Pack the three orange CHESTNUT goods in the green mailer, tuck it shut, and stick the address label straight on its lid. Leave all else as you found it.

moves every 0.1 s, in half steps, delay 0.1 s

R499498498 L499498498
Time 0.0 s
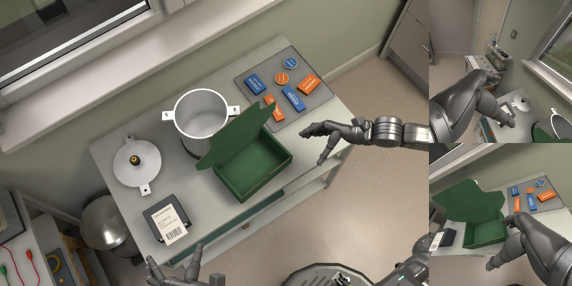C567 R546772359429557458469528591096t515488623i521606624m504606625r487607622l472604602e664745336 L455718275476556580596503527096t515512623i521394624m504394625r487393622l472396602e455715179

hold
Li501500500r500511501l500502501
Li502500500m501500500r500542494l502524507
Lm502500500r502564467l506554496
Li502500500r503551448l507561468
Lr502524456l504538454
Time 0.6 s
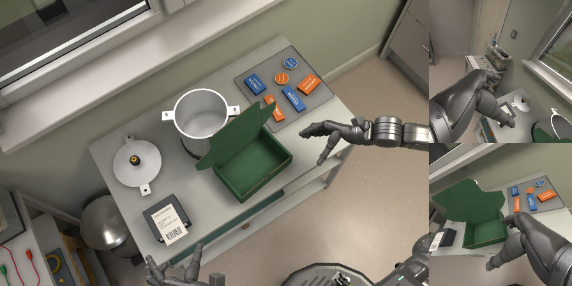C567 R546771359429557458469528591096t515488623i521606624m504606625r487607622l472604602e664745336 L455718275476556580596503527096t515512623i523395624m505394625r488437614l474422609e455715179

Lr501504479l502512463
Ll500500483
Lr500499495l501500494
Rm500498500
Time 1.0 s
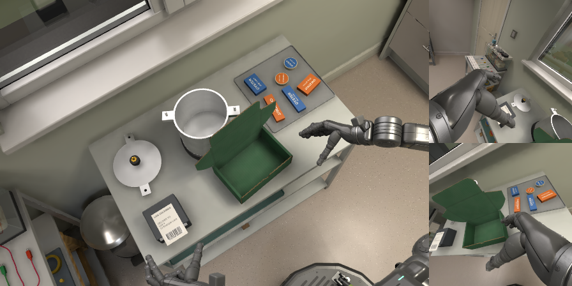C567 R546771359429557458469528591096t515488623i521606624m504606625r487607622l472604602e664745336 L455718275476556579596503527096t515512623i524395624m506394625r490461571l479461562e455715179

Ri498500500m500481499r500489501l500498501 Lr500500498
Ri496500500m500456485r500458494l502476507 Lr500500499
Ri495500500m502445462r502437467l506446496
Rm502458456r503449447l507439468
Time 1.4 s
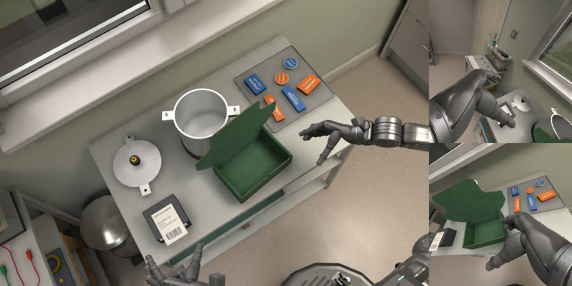C567 R546771359429557458469528591092t515488623i519606624m504585623r487591622l472598605e664745336 L455718275476556579596503527096t515512623i524395624m506394625r490460567l479461559e455715179

Ri498500500m502482468r502476456l505461455
Rr501496479l501489465
Rm500499494l500501483
Rm500500496r500500498
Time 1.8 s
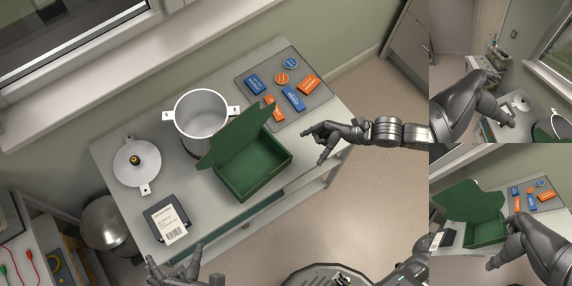C567 R546771359429557458469528591072t515488623i516605624m506544579r490540571l478538566e664745336 L455718275476556580596503527096t515512623i524395624m506394625r490460567l479461559e455715179

Rr500501496l501500497 B500497501
B499488505
Rr500500498 B497475510
Rr500500499 B496463515
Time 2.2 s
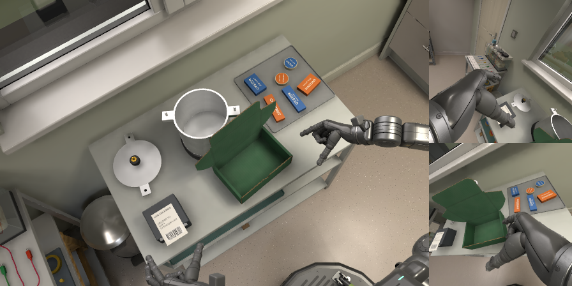C567 R546771359429557458469528591072t515488623i516605624m506544575r490540568l479539560e665745338 L455718275476556580596502527096t515512623i524395624m506394625r490460567l479461559e456715179

B495453519
B494445523
B494441525
B494439526
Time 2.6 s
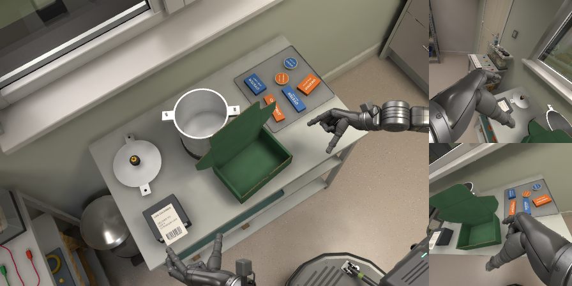C567 R553771368431557455465528589072t515488623i516605624m506544575r490540567l479539560e673745354 L466718280472556578595503532096t515512623i524395624m506394625r490460567l479461559e474715185

B494438526
B494442524
L499500498 B495447522
B496454519
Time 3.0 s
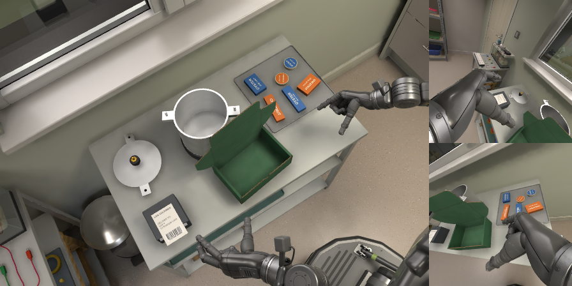C567 R563771382435557450458528586072t515488623i516605624m506544575r490540567l479539560e683745377 L483718287466556576592503539096t515512623i524395624m506394625r490460567l479461559e497715193

B496464515
B497476510
B499488505
hold
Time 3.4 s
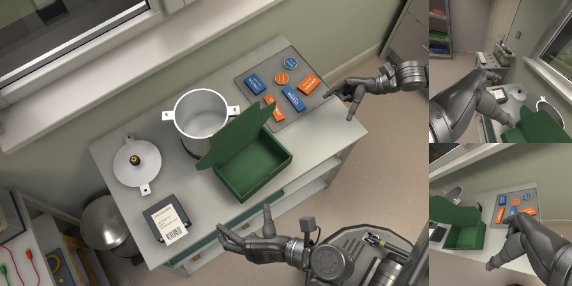C567 R569772393438556446453529584072t515488623i516605624m506544575r490540566l479539560e689745392 L495718295462556574590503544096t515512623i524395624m506394625r490460567l479461559e512715199

hold
hold
hold
hold
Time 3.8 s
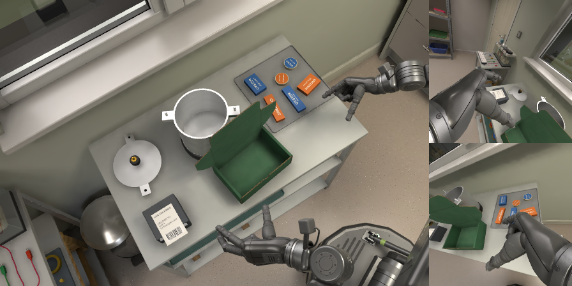C567 R568771393438557446453528584072t515488623i516605624m506544575r490540566l479539560e689745393 L494718294462556574590502544096t515512623i524395624m506394625r490460567l479461559e512715199

hold
hold
hold
hold
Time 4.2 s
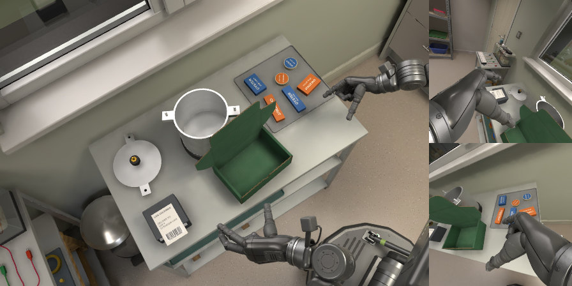C567 R569772393438557446453528584072t515488623i516605624m506544575r490540566l479539560e689745393 L495718295462556574590503544096t515512623i524395624m506394625r490460567l479461559e512715200

R499496496496500501500
R494492494491502503500
R488488491484504508500
R485480488474506511500
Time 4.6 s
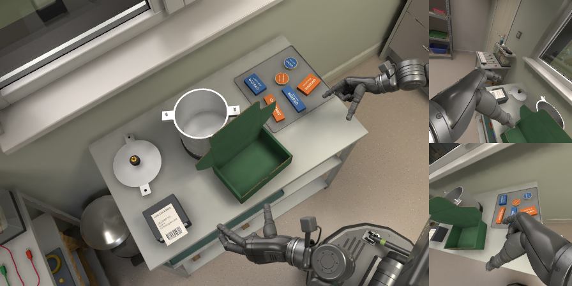C567 R568771393437554445453530583072t515488623i516605624m506544575r490540566l479539560e689745393 L495718294462556574590503544096t515512623i524395624m506394625r490460567l479461559e512715200

R480474486464508513500
R475466483457510516500
R471460483447512519500
R469452486438514522500e487518505
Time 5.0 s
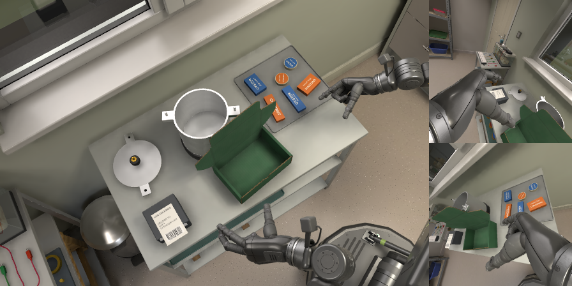C567 R564765390429534438454545577072t515488623i516605624m506544575r490540566l479539560e687748393 L495718294462556574590503544096t515512623i524395624m506394625r490460567l479461559e512715200

R467446491430514523500e483518506
R465438498421514524500e479522507
R466432506414514522500e477526508
R467430516406516521500e473528508
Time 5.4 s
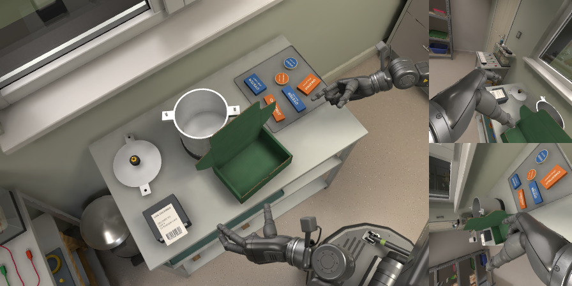C567 R556753388421491439451569553072t515488623i516605624m506544575r490540566l479539560e684753395 L495718294462556574590503544096t515512623i524395624m506394625r490460567l479461559e512715200

R467430527397514522500e471530508
R469436539391514522500e469530507
R471442551384512520500e469528507
R472450563380510520500e464528507
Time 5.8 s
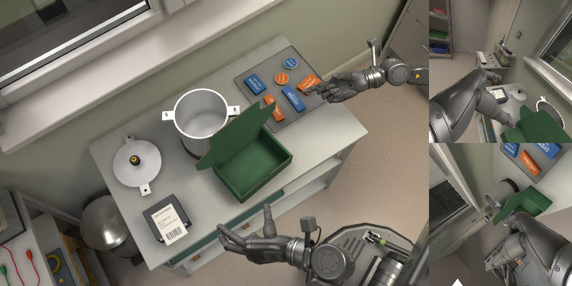C567 R550737395422444473441581502072t515488623i516605624m506544575r490540566l479539560e678758397 L495718294462556574590503544096t515512623i524395624m506394625r490460567l479461559e512715200

R474460575380510520500
R480466586379510518500
R486472596380510520500
R493476605382512521500
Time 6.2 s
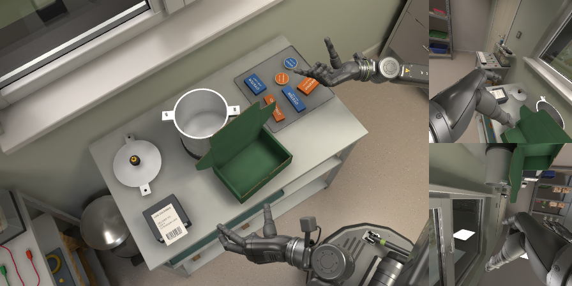C567 R545728413432436534429548448072t515488623i516605624m506544575r490540566l479539560e670763398 L495718294462556574590503544096t515512623i524395624m506394625r490460567l479461559e512715200

R501480610382514521500
R511484607387514522500e477486508
R514494597387514523500
R512504581389512523500
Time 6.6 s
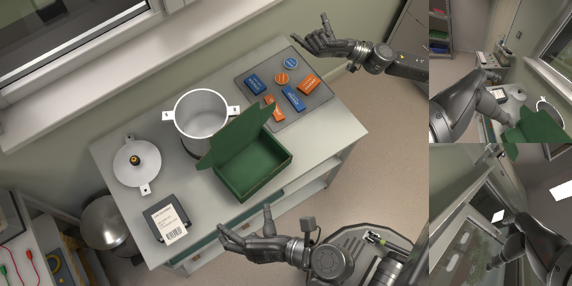C567 R545726438445475580421485441072t515488623i516605624m506544575r490540566l479539560e665762400 L495718294462556574590503544096t515512623i524395624m506394625r490460567l479461559e512715200

R514508567391512522500
R512512551393510521500e482478509
R508516533397508522500e484476508
R505518519399506519500
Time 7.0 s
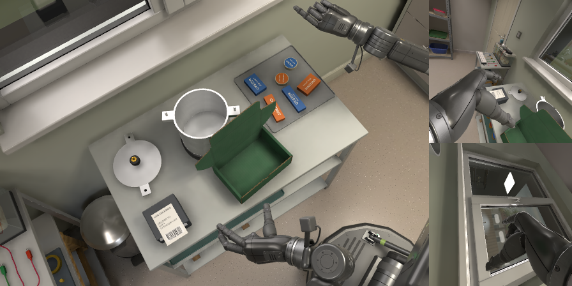C567 R548731453451532581425438479072t515488623i516605624m506544575r490540566l479539560e660759402 L495718294462556574590503544096t515512623i524395624m506394625r490460567l479461559e512715200

R505524507404506516500
R506534498410506509500e484486504
R508546493416506503500e489482504
R509554488420504497500
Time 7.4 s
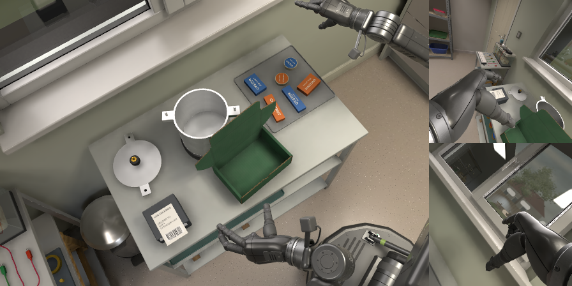C567 R549738454448572546433432530072t515488623i516605624m506544575r490540566l479539560e657755403 L495718294462556574590503544096t515512623i524395624m506394625r490460567l479461559e512715200

R511560483426502490500
R513558478432502488500
R516552473438500488500e492496501
R515546471447498487500e494494500
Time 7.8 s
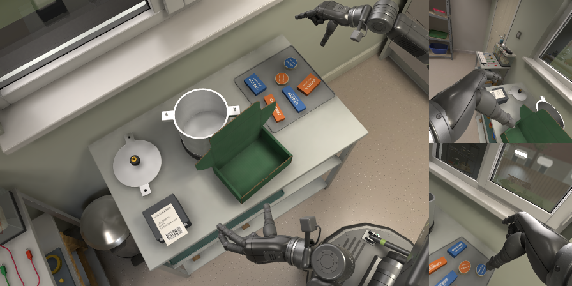C567 R551751450451587504432460561072t515488623i516605624m506544575r490540566l479539560e654754403 L495718295462556574590503544096t515512623i524395624m506394625r490460567l479461559e512715200

R515536471454498489500
R514528474462498490500
R511520477468496493500
R508512480475496494500
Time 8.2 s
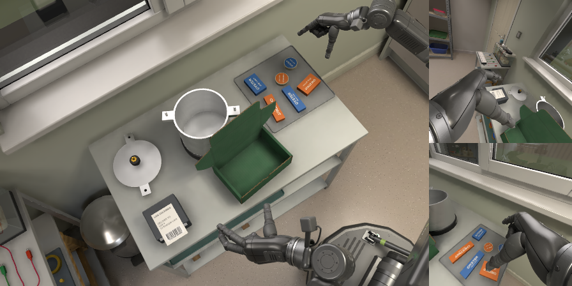C567 R554759443458586473430488570072t515488623i516605624m506544575r490540566l479539560e654753403 L495718294462556574590503544096t515512623i524395624m506394625r490460567l479461559e512715200

R505506485483498495500
R505502490490500497500
hold
hold
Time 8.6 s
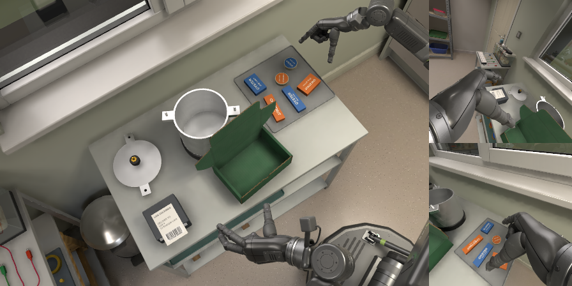C567 R555762440461583460428500570072t515488623i516605624m506544575r490540566l479539560e652754403 L495718295462556574590503544096t515512623i524395624m506394625r490460567l479461559e512715200

hold
hold
hold
R503494497
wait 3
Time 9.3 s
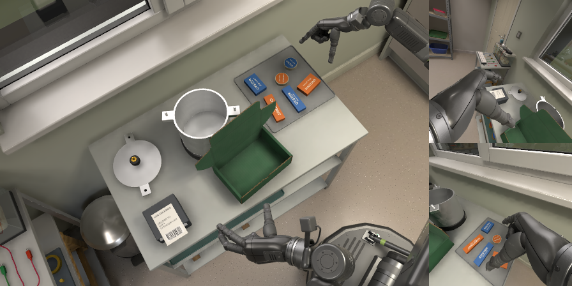C567 R555761440461583460428500570072t515488623i516605624m506544575r490540566l479539560e653754403 L495718295462556574590503544096t515512623i524395624m506394625r490460567l479461559e512715200

R502510499t500502501i500498501
R503524501t500507501i500493501
R504548505t500512501i500489501
R505566509t500514501i500488501e516518496
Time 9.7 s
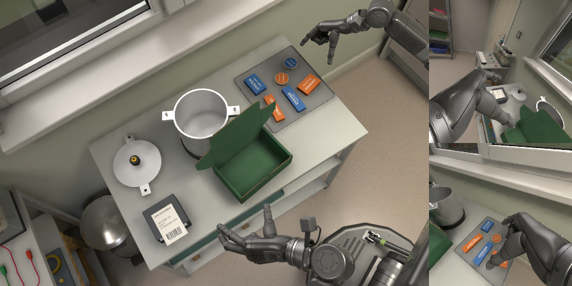C567 R556765440461583460428500570066t515491624i516600625m506544575r490540566l479539560e653755403 L495718294462556574590503544096t515512623i524395624m506394625r490460567l479461559e512715200

R508588510i499494500e519524495
R510602509i499494500
R508610506t500502498
R507606502t500499500i501493500m500500499r500500499l500500499
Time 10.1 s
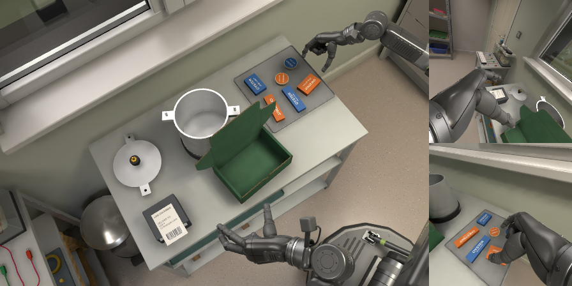C567 R557784442461583460428500570048t515504625i515590625m506544575r490540566l479539560e657760402 L495718294462556574590503544096t515512623i524395624m506394625r490460567l479461559e512715200

R503594497t500501500i501499500
R501580496
R498558494i500502500
R497536492
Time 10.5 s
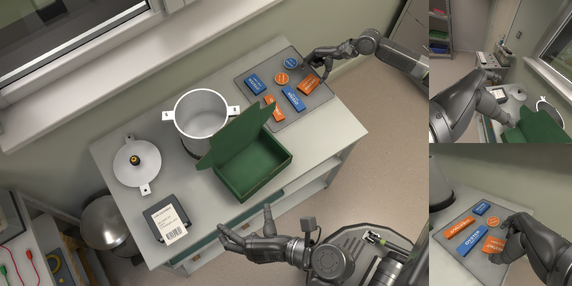C567 R558803442461583460428500570046t515505625i516588625m506544574r490540566l479539559e658767400 L495718295462556574590503544096t515512623i524395624m506394625r490460567l479461559e512715200

R500516494m500500501
hold
hold
hold
R499502496i500498500
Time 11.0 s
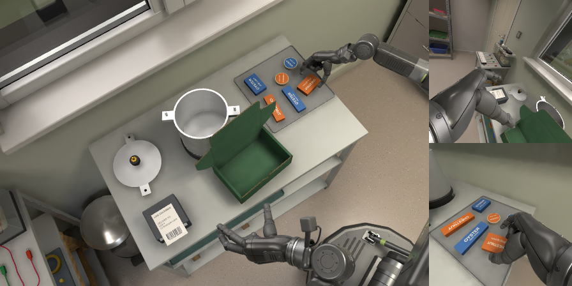C567 R557807442461583460428500570046t515505625i516588625m506544575r490540566l479539559e658769399 L495718294462556574590503544096t515512623i524395624m506394625r490460567l479461559e512715200

R495506493t500505500i500493500m500500498r500500499l500500499
R495514491t499500500i500498500m500500499r500500501l500500501
R494518489t499500500i500502500r500500501l500500501
R494524489t500499500m500500501
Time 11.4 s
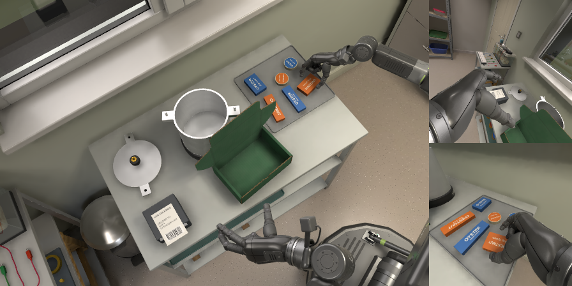C567 R557809441461583460428500570042t515507625i516584625m506544573r490540566l479539559e658770399 L495718295462556574590503544096t515512623i524395624m506394625r490460567l479461559e512715200

R492524490
R495522493
R498516494e496500501
R501508497
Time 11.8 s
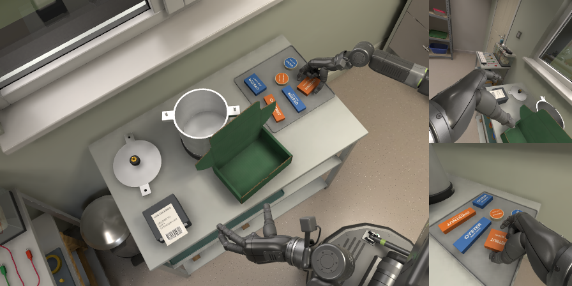C567 R555815439461583460428500570044t515507625i516587625m506544574r490540566l478539560e657772398 L495718295462556574590503544096t515512623i524395624m506394625r490460567l479461559e512715200

R500502500
hold
hold
R501498497
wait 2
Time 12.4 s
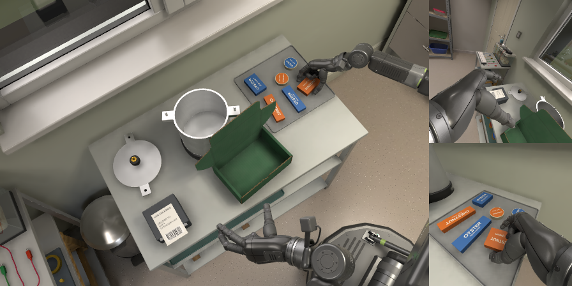C567 R555816439461583460428500570044t515507625i516587625m506544574r490540566l479539560e657772398 L495718295462556574590503544096t515512623i524395624m506394625r490460567l479461559e512715200

hold
Rt500503500i500494500
hold
Rt500503500
Rt500503500i500495500
Ri500495500
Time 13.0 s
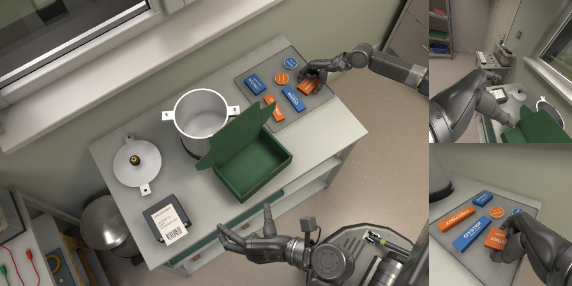C567 R555816439461583460428500570039t515509625i516582625m506544574r490540566l478539560e657772398 L495718294462556574590503544096t515512623i524395624m506394625r490460567l479461559e512715200

Rt500503500i500495500
Rt500503500i499495500
Rt500504500i499495500
Rt500499500i499500500
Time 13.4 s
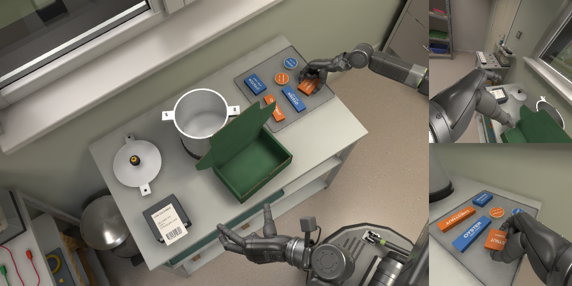C567 R555816439461583460428500570033t515512625i515576626m506544574r490540566l478539560e657772398 L495718294462556574590503544096t515512623i524395624m506394625r490460567l479461559e512715200

Rt501504499i501496499m500500499r500500499l500500499
Rt500507499i501493499m500500497r500500497l501500497
hold
R502494499t500508499i500492499m500500497r500500497
R502486499m500500497r500500497l500500498
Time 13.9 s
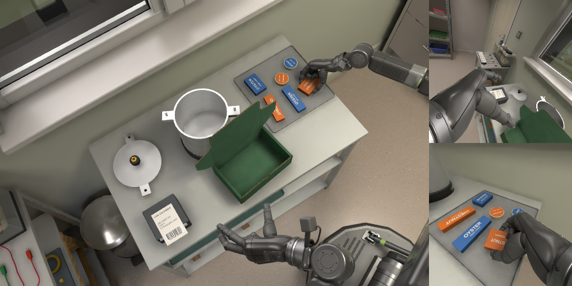C567 R555816439461583460428500570032t515513624i515575625m506544572r490540564l479539558e657772398 L495718295462556574590503544096t515512623i524395624m506394625r490460567l479461559e512715200

R500474494m500500497r500500497l500500498
R496462484501500497500m500500497r500500497l500500498
R491452469m500500497r500500497l501501498
R482444451504498499500
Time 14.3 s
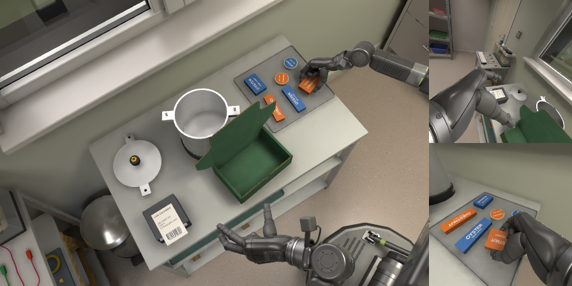C567 R555812438461583460428500570031t515513624i515575625m506544568r490540561l479539555e658770399 L495718295462556574590503544096t515512623i524395624m506394625r490460567l479461559e512715200

R478444432503498497500t500507500m500500497r500501498l500501498
R471446415503498497500
R467454403503498497500
R467462397503498497500i501493499r499501499l500501499
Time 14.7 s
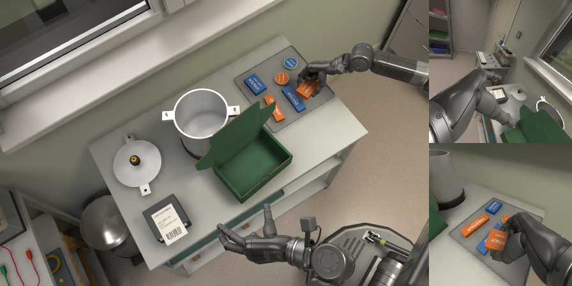C567 R550801426463585461428500569032t515513624i514575625m506544565r490540558l479541553e659766400 L495718294462556574590503544096t515512623i524395624m506394625r490460567l479461559e512715200

R465466396503498497500
R465470396503498497500
R463472396503496497500
R459474398505496496500e443506501
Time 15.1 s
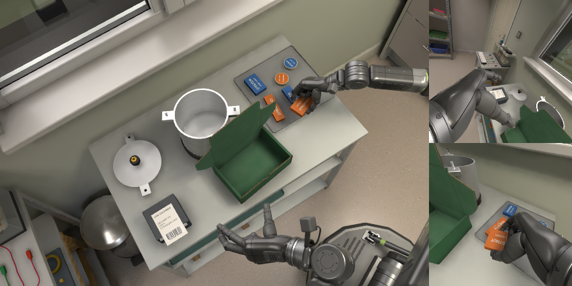C567 R543795405466587463427500568032t515513624i515575625m506544564r490541558l478542552e655766400 L495718294462556574590503544096t515512623i524395624m506394625r490460567l479461559e512715200

R451478399505498496500e429506498
R444484403503498497500e417510494
R437490408503498497500
R431498414503498497500
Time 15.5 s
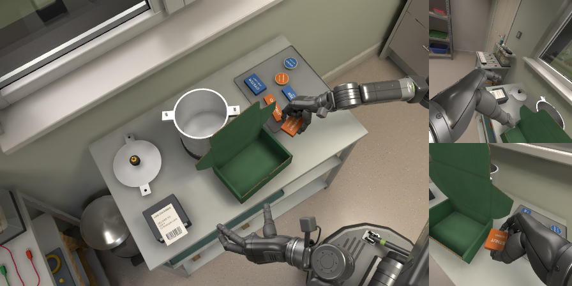C567 R534791387468588465426500567032t515513624i515575625m506544564r490541557l478542552e642768400 L495718294462556574590503544096t515512623i524395624m506394625r490460567l479461559e512715200

R421504422505498496500
R418514432505498496500
R419518440
R429520455504498499500e423502464
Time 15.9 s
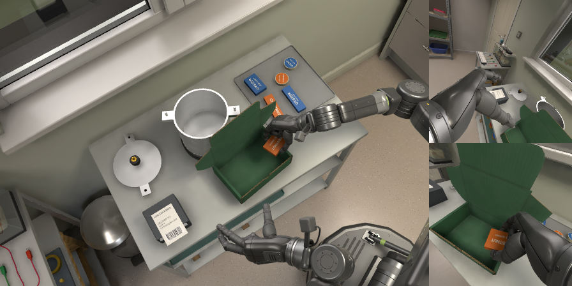C567 R519792371472590467425500566032t515513624i515575625m506544564r490541557l478542552e621771395 L495718294462556574590503544096t515512623i524395624m506394625r490460567l479461559e512715200

R442516468504498499500
R459512481
R478506491
hold
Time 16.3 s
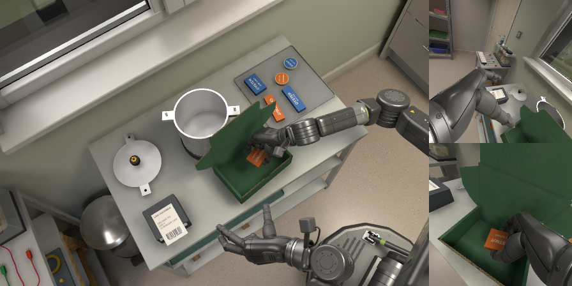C567 R504796362474591469424500565032t515513624i515575625m506544564r490541557l478542552e608772388 L495718294462556574590503544096t515512623i524395624m506394625r490460567l479461559e512715200

R502498499
hold
hold
hold
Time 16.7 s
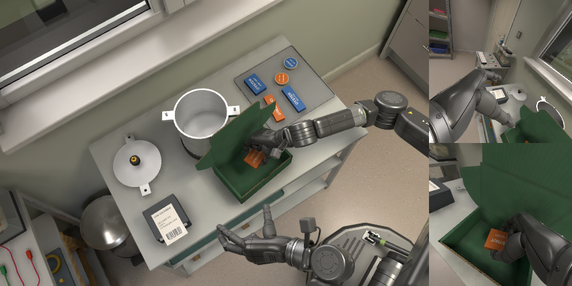C567 R503797362474591469424500565032t515513624i515575625m506544564r490541557l478542552e607772388 L495718294462556574590503544096t515512623i524395624m506394625r490460567l479461559e512715200

hold
R503498501
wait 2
R503508501
R502520499
R499538498
R498550494
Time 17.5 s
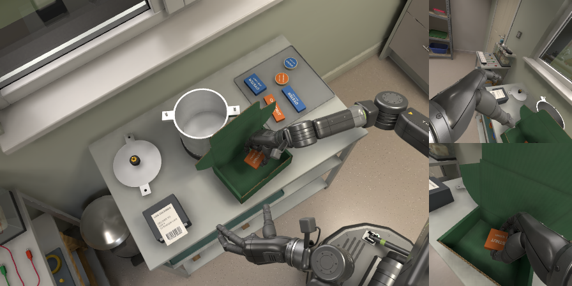C567 R503799362474591469424500565032t515513624i515575625m506544564r490541557l478542552e607773388 L495718294462556574590503544096t515512623i524395624m506394625r490460567l479461559e512715200

R498558494
R499560496500502500500
R499550498e501516491
R501536497
